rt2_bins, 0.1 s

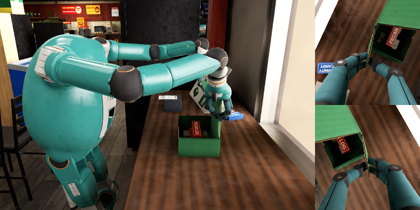R 582 -160 198, 16 35 -92, 92 -40 1, 0, tips 0 -6 145, 12 7 146, -12 9 146. L 583 178 198, 16 -35 -92, -92 -39 -1, 0, tips 0 7 145, 12 -6 146, -12 -9 147. Base. Camera 428 -1026 527, -8 94 -32, 100 8 -1

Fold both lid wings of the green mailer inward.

0 125 129 128 127 128 114 255 128 128 128 128 128 128 128 128 128 126 127 128 129 128 142 255 128 128 128 128 128 128 128 128 128 128 128 128
